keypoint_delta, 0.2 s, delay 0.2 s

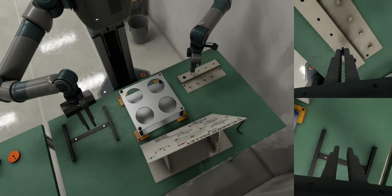R -319 838 334, 9 95 -30, -81 -10 -58, 20. L 191 945 702, 0 100 0, -7 -1 -100, 8. Base. Camera 1013, -7 87 48, 100 7 0

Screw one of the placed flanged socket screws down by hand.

R557507493463510534524501503 L429436484501500509500500493 B500500500
